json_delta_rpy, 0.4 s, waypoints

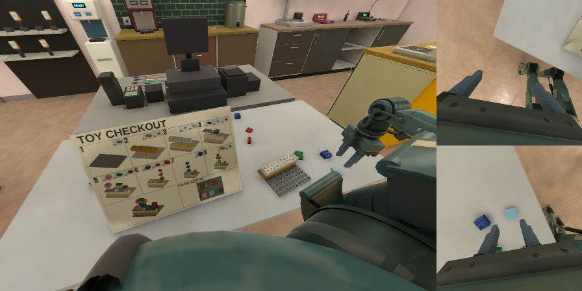R 198 -627 73, 0 0 -100, -87 50 1, 44. L 261 400 248, 0 0 -100, 0 -100 0, 110. Base. Head -29 45. Camera 101 -39 505, 62 -34 -70, -48 -88 0

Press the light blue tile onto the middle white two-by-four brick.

{"right": {"position": {"x": -5.7, "y": -13.0, "z": -17.9}, "rotation": {"roll": 0.0, "pitch": 0.1, "yaw": -3.4}}, "left": {"position": {"x": -0.1, "y": 0.2, "z": 0.1}, "rotation": {"roll": -0.2, "pitch": 0.2, "yaw": 0.0}}, "base": {"forward": 0.0, "left": 0.1, "turn_left": 0.0}, "head": {"pan": 0.1, "tilt": 0.0}}
